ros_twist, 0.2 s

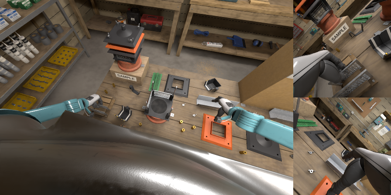R 428 -298 153, 7 1 -100, 99 9 7, 96, tips 15 -12 123, 21 106 124, 4 106 125. L 299 410 64, 0 0 -100, -100 0 0, 0, tips 15 -39 124, 24 -53 126, 7 -54 125. Base. Camera 89 18 757, 45 13 -88, 27 -96 0

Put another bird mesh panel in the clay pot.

right_twist: {linear: {x: 0.000, y: 0.000, z: 0.000}, angular: {x: 0.00, y: 0.00, z: 0.00}}
right_gripper: {position: 0.096}
right_thumb: {thumb_x: 0.000, thumb_y: 0.000, thumb_z: 0.000}
right_index: {index_x: 0.000, index_y: 0.000, index_z: 0.000}
right_middle: {middle_x: 0.000, middle_y: 0.000, middle_z: 0.000}
left_twist: {linear: {x: 0.000, y: 0.000, z: 0.000}, angular: {x: 0.00, y: 0.00, z: 0.00}}
left_gripper: {position: 0.000}
left_thumb: {thumb_x: -0.003, thumb_y: 0.005, thumb_z: 0.003}
left_index: {index_x: -0.001, index_y: 0.008, index_z: -0.004}
left_middle: {middle_x: 0.000, middle_y: 0.000, middle_z: 0.000}
cmd_vel: {linear: {x: 0.000, y: 0.000}, angular: {z: 0.00}}
